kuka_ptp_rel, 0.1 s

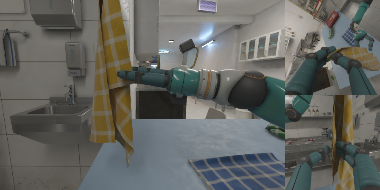R joints 46 33 -29 95 123 -36 25, 514 32 1104, 21 97 12, 98 -22 0, 13, tips 0 -15 146, 12 15 146, -12 15 147. L joints 95 33 1 59 84 -104 0, 555 83 1368, 19 -84 -52, -57 34 -75, 0, tips 0 0 144, 12 0 146, -12 -6 148. Torso joints 488. Base. Head 0 9. Camera 201 0 1106, 99 0 -15, 0 -100 0

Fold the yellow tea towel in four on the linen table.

R: PTP_REL {A1 0.01, A2 -0.07, A3 0.06, A4 -0.18, A5 0.05, A6 -0.13, A7 -0.13}
R: GRIP(3.7)
R: SET_thumb({thumb_x 0.0, thumb_y 2.9, thumb_z 0.0})
R: SET_index({index_x 0.0, index_y -2.5, index_z 0.1})
R: SET_middle({middle_x 0.0, middle_y -3.1, middle_z 0.1})
